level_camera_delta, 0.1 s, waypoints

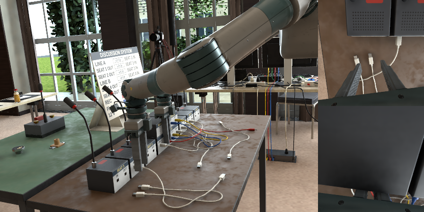R 3 471 1414, 2 100 -1, 40 0 91, 12. L -93 424 1038, 0 100 0, 27 0 96, 53. Base. Camera 516, -2 21 98, 100 8 0

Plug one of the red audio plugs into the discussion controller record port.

R493499502500500502488 L506521498500500500481 B500500500
